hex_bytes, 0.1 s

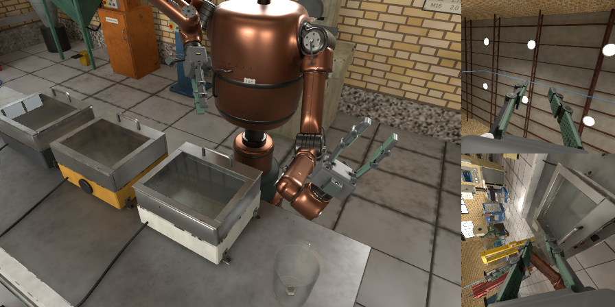R -89 485 862, 17 58 -79, -31 80 52, 32. L 308 377 541, 35 -93 -14, -85 -38 38, 52. Camera 1730, 0 62 79, 100 0 0

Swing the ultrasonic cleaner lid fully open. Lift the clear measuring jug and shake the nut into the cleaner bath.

7B384284F79B87B8BBC447A27A16CC83E6117A09F8
